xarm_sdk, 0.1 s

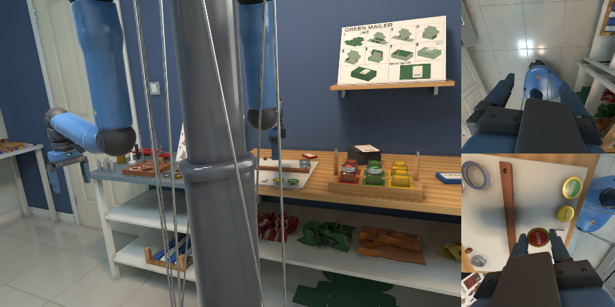R 377 -419 907, 0 1 -100, -87 50 0, 46. L 345 375 945, 0 0 -100, 52 -86 0, 94. Base. Camera -803 215 1284, 91 -33 -26, -36 -93 -7
right.set_servo_cartesian([376.5, -418.9, 906.6, 179.9, 0.4, -120.1])
right.set_gripper_position(415)
left.set_servo_cartesian([345.2, 375.4, 945.4, 179.9, 0.0, 31.0])
left.set_gripper_position(850)
base.move(0.0, 0.0, 0.0)

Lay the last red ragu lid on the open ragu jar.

right.set_servo_cartesian([355.4, -466.4, 919.3, 179.9, -0.1, -115.1])
right.set_gripper_position(380)
left.set_servo_cartesian([345.2, 375.3, 945.4, 179.9, 0.0, 31.0])
